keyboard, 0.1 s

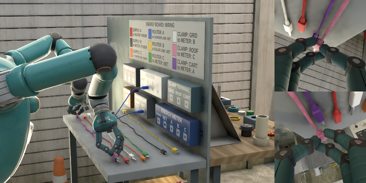R -90 467 1296, 28 74 -61, 96 -28 10, 0, tips 0 -8 143, 12 13 147, -12 -4 141. L -310 470 1880, -20 74 64, -78 28 -56, 0, tips 0 7 143, 12 -13 148, -12 4 141. Base. Camera 510, 0 19 98, 100 1 0

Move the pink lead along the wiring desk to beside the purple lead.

R> a5 f5 s2 index 0 1 0 L> a4 f4 s2 thumb 0 2 3 index 0 -1 2 middle 0 -1 2
